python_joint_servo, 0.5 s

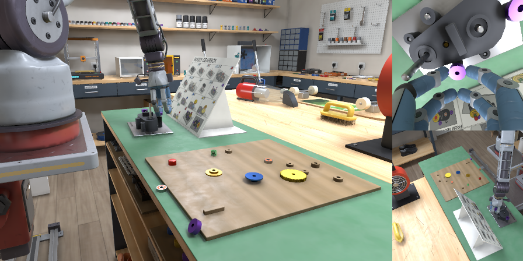R joints -52 46 98 -14 36 3, 604 442 72, 11 -9 -99, 50 87 -2, 22, tips 18 -19 147, 18 19 147, -18 7 144, -18 -9 144. Torso joints 520. Base. Camera 288 -566 289, 39 88 -27, 91 -41 0
arm.servo_j([-0.913, 0.811, 1.711, -0.239, 0.635, 0.057])
arm.gripper.move(0.022)
arm.move_thumb(0.018, -0.019, 0.147)
arm.move_index(0.018, 0.019, 0.147)
arm.move_middle(-0.018, 0.007, 0.144)
arm.move_ring(-0.018, -0.009, 0.144)
torso.move(0.520)
base.move(0.000, 0.000, 0.000)

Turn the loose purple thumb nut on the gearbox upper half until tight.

arm.servo_j([-0.913, 0.810, 1.711, -0.240, 0.635, 0.057])
arm.gripper.move(0.025)
arm.move_thumb(0.018, -0.020, 0.147)
arm.move_index(0.018, 0.021, 0.146)
arm.move_middle(-0.018, 0.019, 0.146)
arm.move_ring(-0.018, -0.019, 0.146)
